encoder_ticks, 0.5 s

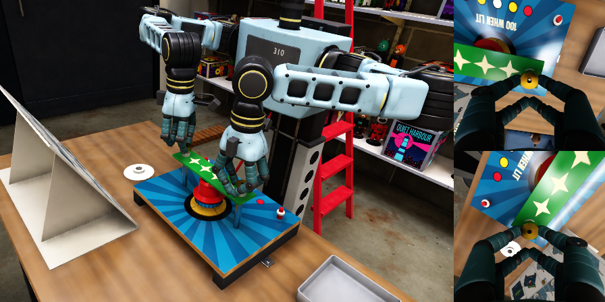R joints 99 9 -92 83 -81 91 -141, 455 36 170, -1 0 -100, 81 58 -1, 19, tips 19 -17 130, 19 18 131, -19 6 126, -19 -6 126. L joints 106 57 -100 106 -81 90 150, 461 245 170, -1 0 -100, -20 98 0, 19, tips 19 17 130, 19 -18 130, -19 -5 126, -19 6 126. Torso joints 716. Base. Camera 850 576 534, -63 -60 -49, -73 68 10
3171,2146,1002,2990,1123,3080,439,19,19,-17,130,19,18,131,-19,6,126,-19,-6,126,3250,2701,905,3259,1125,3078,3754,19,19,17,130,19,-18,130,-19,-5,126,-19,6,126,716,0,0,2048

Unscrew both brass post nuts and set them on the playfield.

3175,2144,1008,2985,1125,3086,389,4,19,0,124,18,-9,118,-19,-6,119,-19,7,120,3259,2701,905,3257,1133,3083,3800,4,19,1,123,19,9,117,-19,7,119,-19,-6,121,716,0,0,2048
